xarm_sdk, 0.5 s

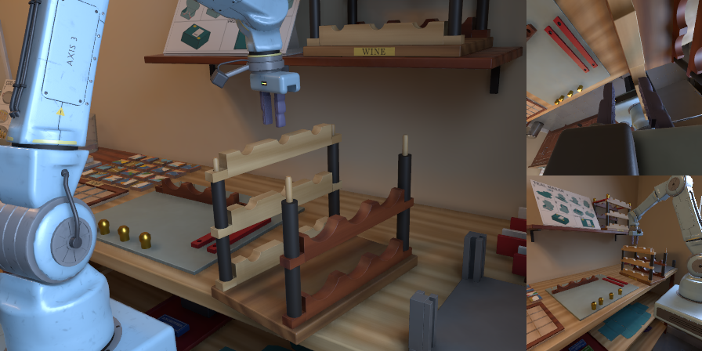R 505 -60 299, 1 -2 -100, -31 -95 1, 31. Camera -258 -655 492, 74 60 -30, 61 -79 -6
arm.set_servo_cartesian([505.4, -59.9, 298.7, 179.2, -0.6, -18.2])
arm.set_gripper_position(363)

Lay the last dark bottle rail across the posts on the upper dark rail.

arm.set_servo_cartesian([545.8, 27.0, 271.0, 179.5, -0.5, -33.4])
